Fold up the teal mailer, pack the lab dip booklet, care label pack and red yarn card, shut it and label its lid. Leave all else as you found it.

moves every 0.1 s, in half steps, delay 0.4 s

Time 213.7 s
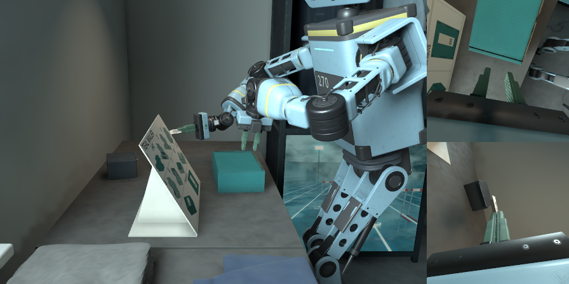C515 R470599660410510458489401499000e564545722 L532595574489596525599509508030e569550491

hold
hold
hold
hold
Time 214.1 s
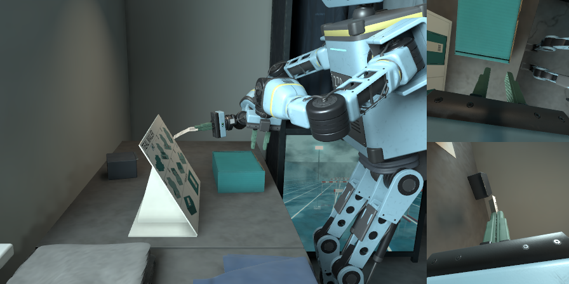C515 R479599665408510463489401499000e577545722 L537595576491596525600509503030e569550490

hold
hold
hold
hold
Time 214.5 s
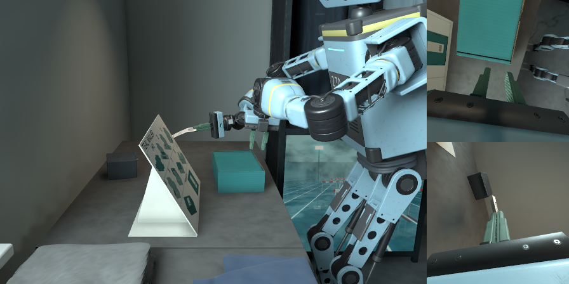C515 R479600665408510463489401499000e577545722 L536595576491596525600509503030e568550490

R524476474
R549458447500498498500 L499500502500498500500
R568468426501498496500 L492500508500484498500
R579492417501498494500e500500500 L485502516499470494500
